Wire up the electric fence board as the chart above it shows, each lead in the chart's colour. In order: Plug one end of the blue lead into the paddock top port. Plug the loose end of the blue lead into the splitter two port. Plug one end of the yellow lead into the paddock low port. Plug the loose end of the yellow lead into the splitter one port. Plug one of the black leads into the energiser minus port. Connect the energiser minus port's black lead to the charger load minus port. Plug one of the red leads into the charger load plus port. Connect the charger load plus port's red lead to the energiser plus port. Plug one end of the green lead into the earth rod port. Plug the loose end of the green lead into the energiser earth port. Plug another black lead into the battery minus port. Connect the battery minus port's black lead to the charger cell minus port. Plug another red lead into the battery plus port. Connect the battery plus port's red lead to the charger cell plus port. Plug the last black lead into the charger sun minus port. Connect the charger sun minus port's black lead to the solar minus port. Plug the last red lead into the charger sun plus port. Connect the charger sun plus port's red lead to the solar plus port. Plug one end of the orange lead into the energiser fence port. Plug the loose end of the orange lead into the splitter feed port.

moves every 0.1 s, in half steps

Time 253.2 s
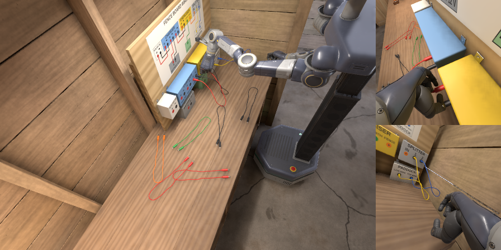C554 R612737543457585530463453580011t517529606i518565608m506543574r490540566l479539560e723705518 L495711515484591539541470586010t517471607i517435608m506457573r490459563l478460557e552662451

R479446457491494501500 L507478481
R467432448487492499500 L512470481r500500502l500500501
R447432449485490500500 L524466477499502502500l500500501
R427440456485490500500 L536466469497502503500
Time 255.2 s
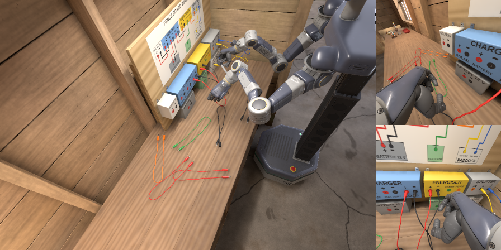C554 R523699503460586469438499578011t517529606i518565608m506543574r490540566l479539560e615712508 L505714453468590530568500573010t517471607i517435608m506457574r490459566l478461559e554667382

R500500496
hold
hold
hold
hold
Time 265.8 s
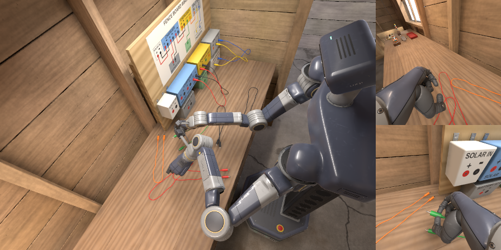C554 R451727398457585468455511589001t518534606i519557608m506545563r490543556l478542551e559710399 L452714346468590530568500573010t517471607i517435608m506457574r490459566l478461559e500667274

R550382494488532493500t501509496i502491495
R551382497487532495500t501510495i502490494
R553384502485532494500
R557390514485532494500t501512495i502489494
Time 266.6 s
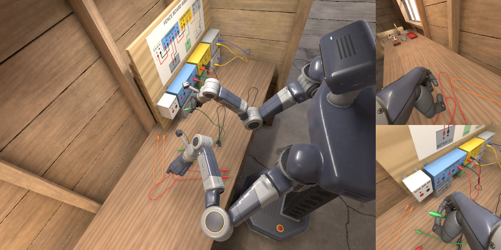C554 R475691415448581473497530595001t517535606i518557608m506545562r490543556l478542551e552701397 L452714346468590530568500573010t517471607i517435608m506457574r490459566l478461559e500667274

R560504613494516500500
R558506612494516500500t502509495i502490494e514518551
R558506612494516500500t501506497i501493496 L503498499
R558506612494516500500t501504498i501494497
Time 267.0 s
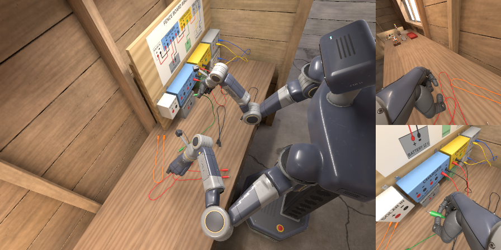C554 R487692439446580475509535593001t518535606i518557608m506545562r490543556l478542551e555705407 L452714346468590530568500573010t517471607i517435608m506457574r490459566l478461559e500667274

R559506610494516500500
R559506610495516502500t501505498
R558506612495516502500
R558506612494516500500
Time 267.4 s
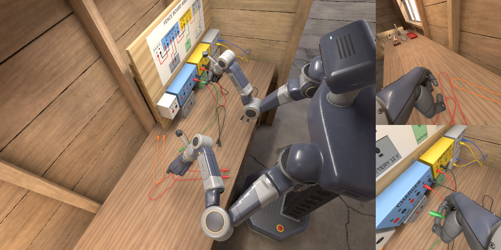C554 R499694463442579478519539590002t518534606i518557608m506545562r490543556l478542551e557706417 L452714346468590530568500573010t517471607i517435608m506457574r490459566l478461559e500667274

R559506610494516500500
R559508610495516502500
R557512609495514502500
R555516609495514502500
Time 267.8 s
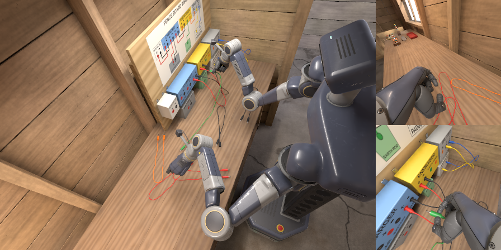C554 R511696488439577481529544585002t518534606i518557608m506545562r490543556l478542551e559704428 L452714346468590530568500573010t517471607i517435608m506457574r490459566l478461559e500667274

R554528608495516502500t501506497
R549542602497514503500t501507496i501493496
R538566587497512503500t501506497i501494497
R527590567497510501500t501507497i502493496
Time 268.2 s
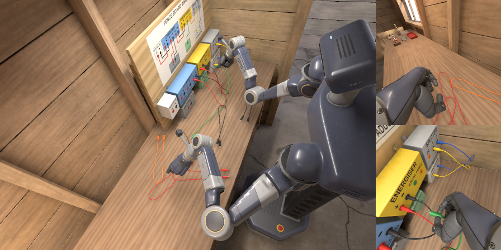C554 R519708509436575484536548580002t518534606i518557608m506545562r490543556l478542551e564704436 L452714346468590530568500573010t517471607i517435608m506457574r490459566l478461559e500667274

R511608543500508500500t501508497i502492496
R497618523500504500500t501509496i502491495
R485622511t501511495i501489494
R477618510500502500500t501512494i501488493
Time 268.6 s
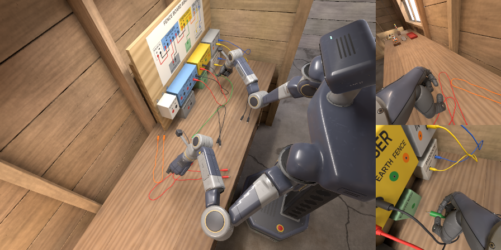C554 R518733515436575485538548579001t518535606i518556608m506545562r490543556l478542551e570710434 L452714346468590530568500573010t517471607i517435608m506457574r490459566l478461559e500667274

R462598515
R451570521502502501500i502489493
R451542519502502501500t502512494i499488493
R459522516
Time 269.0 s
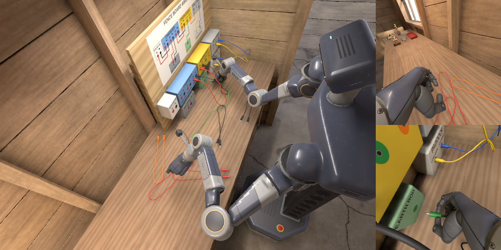C554 R508747519436575485538548579001t517534606i522556608m506545562r490543556l478542551e569709436 L452714346468590530568500573010t517471607i517435608m506457574r490459566l478461559e500667274

R470510510
R483504506
R492500503t503510495i499490494
Rt503507497i498493496
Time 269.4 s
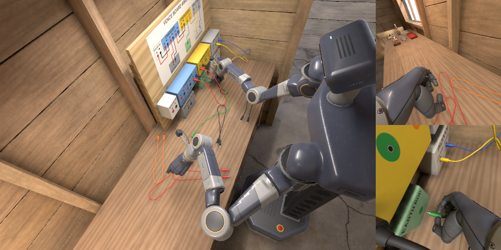C554 R505748521436575486539548579001t518534606i519556608m506545562r490543556l478542551e567706438 L452714346468590530568500573010t517471607i517435608m506457574r490459566l478461559e500667274

Rt503505498i499495497
hold
hold
hold
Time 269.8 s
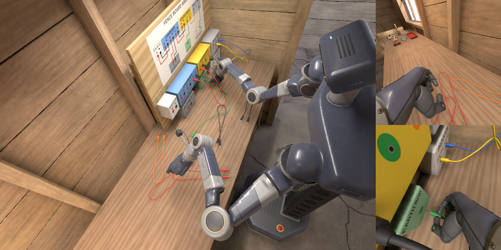C554 R505748521436575486539548579002t519534607i518556608m506545562r490543556l478542551e567706438 L452714346468590530568500573010t517471607i517435608m506457574r490459566l478461559e500667274

hold
R499498497
hold
hold
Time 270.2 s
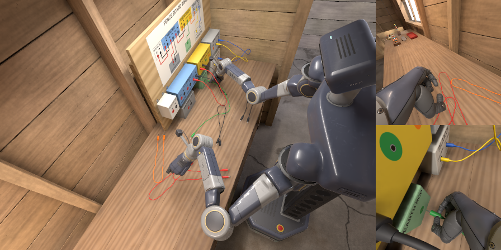C554 R504748521436575486539548579002t519534607i518556608m506545562r490543556l478542551e567705438 L452714346468590530568500573010t517471607i517435608m506457574r490459566l478461559e500667274

hold
R500496500500492500500
R495494502498486499500
R491494505498488499500
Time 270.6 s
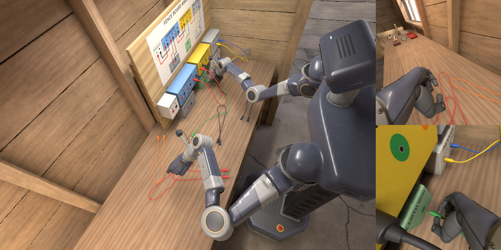C554 R503748521437575481534548581002t519534607i518556608m506545562r490543556l478542551e567704440 L452714346468590530568500573010t517471607i517435608m506457574r490459566l478461559e500667274

R491498505
R492498503
R495498502
R494498504
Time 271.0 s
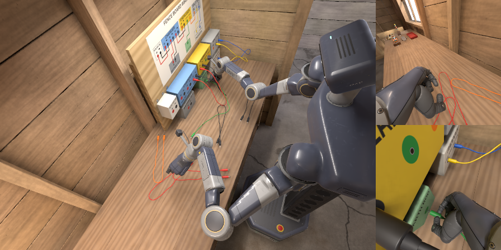C554 R501748522437575480533549581002t519534607i518557608m506545562r490543556l478542551e566702442 L452714346468590530568500573010t517471607i517435608m506457574r490459566l478461559e500667274

R496498505
Rt500506497
R498498499t500507497i501493496
Rt500508496
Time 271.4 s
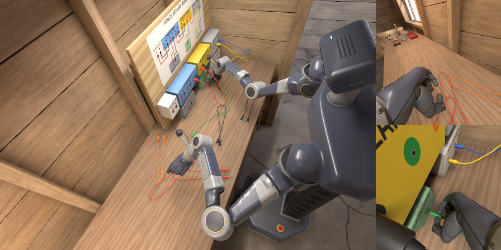C554 R501748523437575480533549581002t518534606i518557608m506545562r490543556l478542551e566700443 L452714346468590530568500573010t517471607i517435608m506457574r490459566l478461559e500667274

Rt501509496i502491495
R498498499502500501500t502513494i503488493m500500501r500500501
R494496500t503522487i505480485m500499502l501499501
R487494501t504529479i507474477
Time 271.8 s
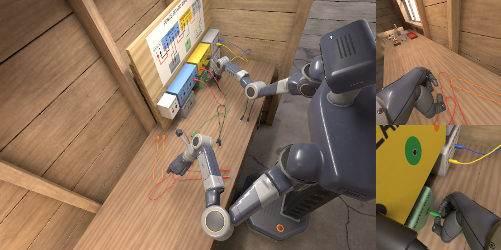C554 R500748523437575481533548581001t518535606i518557608m506545564r490543557l478541551e566700443 L452714346468590530568500573010t517471607i517435608m506457574r490459566l478461559e500667274

R482492501m500499500
R480492501i507473476m500501499l500501500
R478488502r499501499l500501499
R476488501i508471475
